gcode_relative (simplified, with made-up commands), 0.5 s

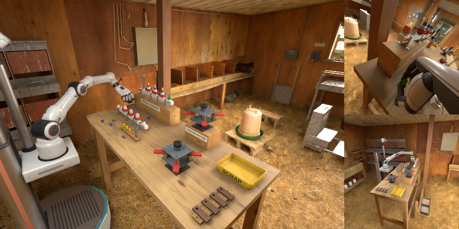R 758 326 904, 17 3 -98, 37 -93 4, 8, tips 24 46 154, 25 87 156, 9 63 90, -14 60 80, -31 59 73. Base. Camera 76 -1236 1522, 56 72 -41, 79 -61 0

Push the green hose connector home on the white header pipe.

G91 G1 X-10.1 Y-42.8 Z69.2 A0.0 B-0.1 C5.8 S0.0
